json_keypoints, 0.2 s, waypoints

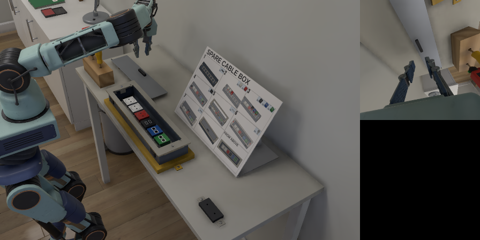R 582 290 130, 5 36 -93, -100 10 -1, 36. Base. Camera -25 -1100 974, 39 67 -64, 87 -50 0
{"arm": {"points": [576.9, 247.5, 241.6, 610.1, 287.6, 129.9, 554.8, 293.0, 129.3]}, "base": [0.0, 0.0, 0.000]}

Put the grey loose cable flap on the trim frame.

{"arm": {"points": [584.1, 245.4, 210.1, 612.6, 288.9, 98.4, 556.9, 288.1, 97.8]}, "base": [-0.1, 0.0, 0.000]}
